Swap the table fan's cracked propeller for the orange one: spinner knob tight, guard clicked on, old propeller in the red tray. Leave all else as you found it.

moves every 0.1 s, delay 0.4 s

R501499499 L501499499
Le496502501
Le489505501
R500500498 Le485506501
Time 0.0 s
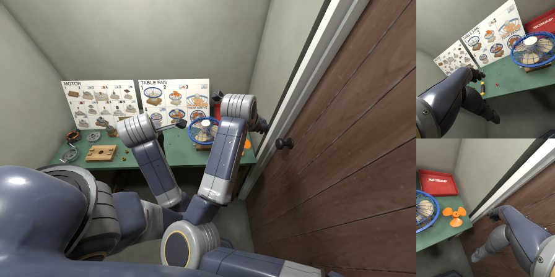C551 R537603341497600505577499564096t515488623i521606624m504606625r487607622l472604602e493586255 L456610336501600501532501405096t515512623i521394624m504394625r487393622l472396602e486621273

L500500498
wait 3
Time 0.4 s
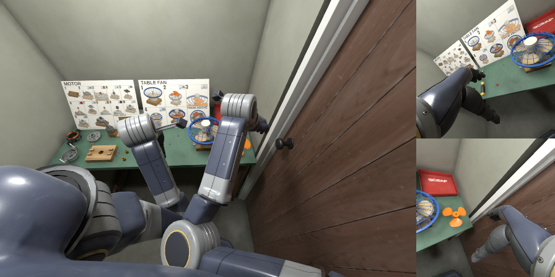C551 R537603341497600504577499564096t515488623i521606624m504606625r487607622l472604602e493586255 L457610336501600501532501405096t515512623i521394624m504394625r487393622l472396602e483622273

B505502503
B516508509
B528514516
B538519522
B545523526
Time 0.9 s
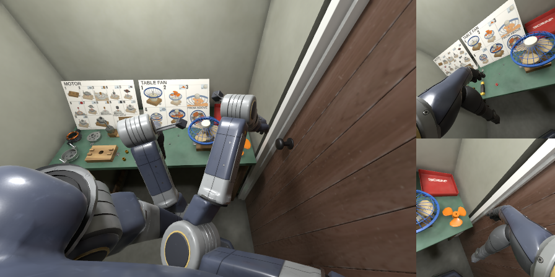C551 R537603340497600504577499564096t515488623i521606624m504606625r487607622l472604602e494586255 L456610336501600501532501405096t515512623i521394624m504394625r487393622l472396602e481623273

B548525528
B547525528
B543522526
B535518521
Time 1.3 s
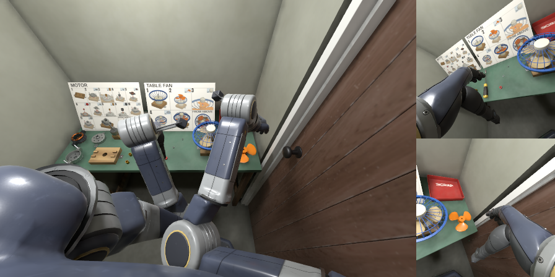C551 R537603341497600505577499564096t515488623i521606624m504606625r487607622l472604602e493586257 L456610337501600502532501405096t515512623i521394624m504394625r487393622l472396602e481623275

B525513515
B513507508
hold
hold
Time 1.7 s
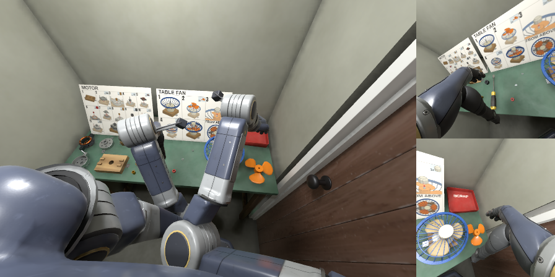C551 R537603340497600504577500564096t515488623i521606624m504606625r487607622l472604602e494586254 L456611336501600501532500405096t515512623i521394624m504394625r487393622l472396602e481623271

hold
hold
hold
hold
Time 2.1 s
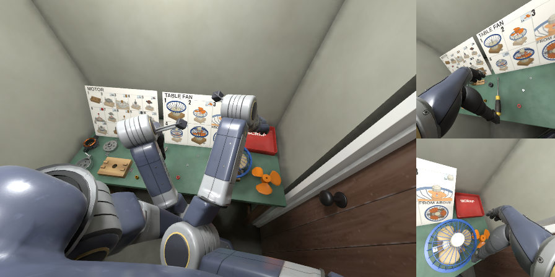C551 R537603339497600504577499564096t515488623i521606624m504606625r487607622l472604602e494586253 L457611335501600501532501405096t515512623i521394624m504394625r487393622l472396602e481623271

hold
hold
hold
hold
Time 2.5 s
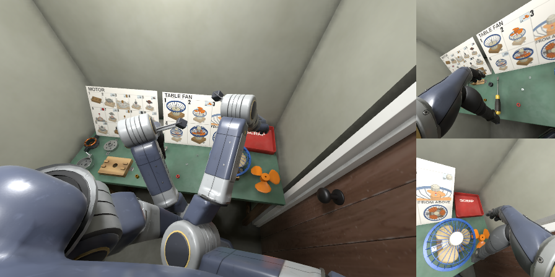C551 R537603341497600504577499564096t515488623i521606624m504606625r487607622l472604602e493586256 L456610336501600501532501405096t515512623i521394624m504394625r487393622l472396602e481623273

hold
Ri501500500r500489501l500498501
Ri502500500m501500500r500458494l502476507
Rm502500500r502436467l506446496
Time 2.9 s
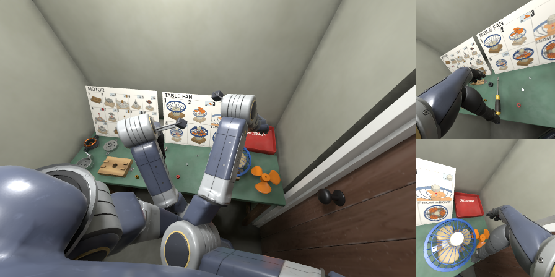C551 R537603340497600504577499564096t515488623i521606624m504606625r487607622l472604602e493586255 L456610336501600501532501405096t515512623i521394624m504394625r487393622l472396602e481623273

Ri502500500m502500500r503448447l507438468
Rr502476456l504462454
Rl502488462
Rl500500484
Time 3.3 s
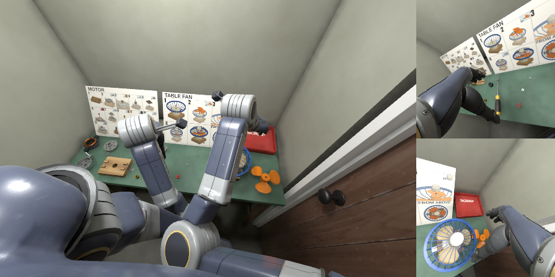C551 R537603340497600504577499564096t515488623i522605624m504606625r487591622l472598605e494586255 L456610336501600501532501405096t515512623i521394624m504394625r487393622l472396602e481623273

Rr500501495l501500495
Rr500500498
Rr500500498 Li501500500r500511501l500502501
Rr500500498l500500499 Li502500500m501500500r500542494l502524507
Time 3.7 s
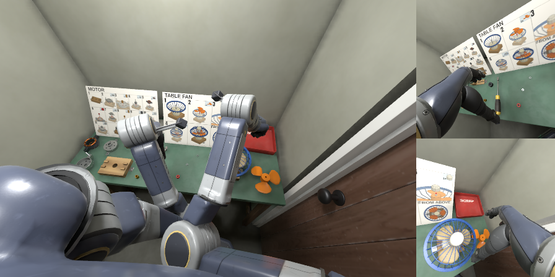C551 R537603340497600504577499564096t515488623i524605624m506606625r490540571l478539565e494586255 L456610336501600501532501405096t515512623i521394624m504394625r487393622l472396602e481623273

Rr500500498 Lm502500500r502564467l506554496
Li502500500r503552448l507562468
Lr502525456l504538454
Ll502512462
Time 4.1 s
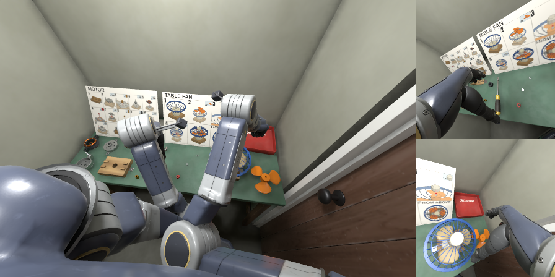C551 R537603340497600504577499564096t515488623i524605624m506606625r490540568l479539560e494586255 L456610336501600501532501405096t515512623i521394624m504394625r487395622l472396603e481623273

Lr500500495l500500484
Lr500499495l501500495
R502499500
R505499504502499500500
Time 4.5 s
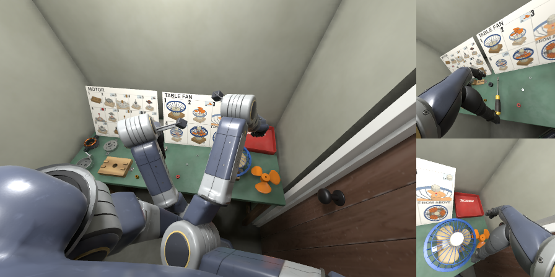C551 R537603340497600504577499564096t515488623i524605624m506606625r490540566l479539559e494586255 L456610336501600501532501405096t515512623i524395624m506394625r490461575l478462577e481623273

R510498511504498499500e508508508 Ll500500499
R517496518506496498500e515513515
R523495524508494497500e520517518
R528495528509493495500e526520520
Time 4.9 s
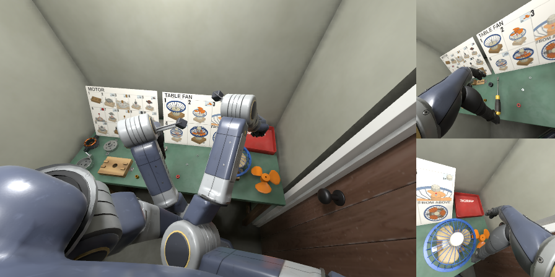C551 R537603341497600504577499564096t515488623i524605624m506606625r490540566l479539559e494586255 L456610336501600501532501405096t515512623i524395624m506394625r490460567l479461560e481623273

R533495531511492494500e532523520
R536497531511490493500e538526519
R538500528510489492500e542527516
R539503525510489492500e545527511
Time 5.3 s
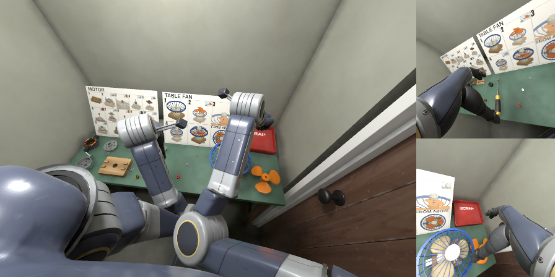C551 R544601349500599513573492568096t515488623i524605624m506606625r490540566l479539559e499591261 L457610336501600501532501405096t515512623i524395624m506394625r490460566l479461560e481623273

R539507521509489492500e547527506
R537511515508489492500e546526500
R534516509506489494500e544524494
R531519505505490495500e540521490
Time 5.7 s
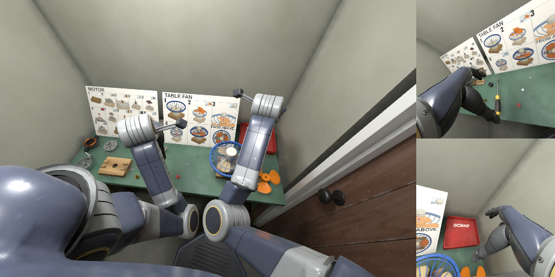C551 R559600364508596527560474575096t515488623i524605624m506606625r490540566l479539559e515602269 L456610336501600501532501405096t515512623i524395624m506394625r490460566l479461560e481623273

R527520501504492496500e534518487
R522520497504494498500e528515486
R518518495503495500500e523512486
R514515495502496500500e517508489
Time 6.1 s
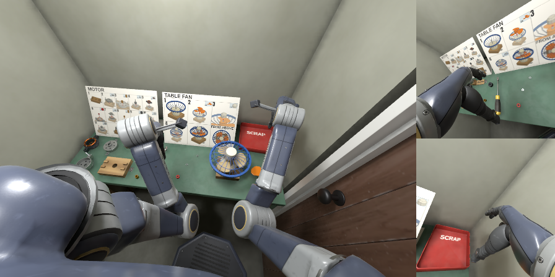C551 R575605372512591539543460581096t515488623i524605624m506606625r490540566l479539559e535612270 L456610336501600501532501405096t515512623i524395624m506394625r490460566l479461560e481623273

R510511496501497500500e511505492
R505506497e506503495
R501502498
hold
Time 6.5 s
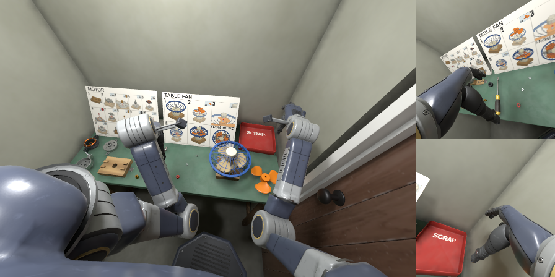C551 R585614372512589544533455583096t515488623i524605624m506606625r490540566l479539559e547619264 L456610336501600501532501405096t515512623i524395624m506394625r490460566l479461560e481623273

hold
hold
hold
hold
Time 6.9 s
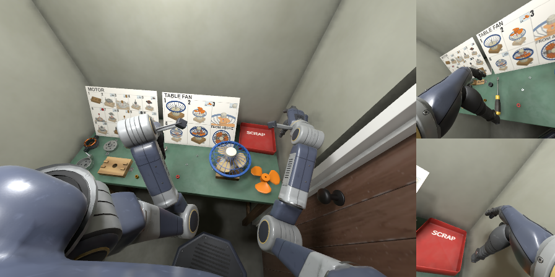C551 R588617371510589545531454583096t515488623i524605624m506606625r490540566l479539559e551621262 L456610336501600501532501405096t515512623i524395624m506394625r490460566l479461560e481623273

R500498498
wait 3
L512501501500504500500t500492501i500511501m500508500
L526503502500508500500t500488501i500515501m500512500
L539504503500511500500t500488501i500513500m500512500
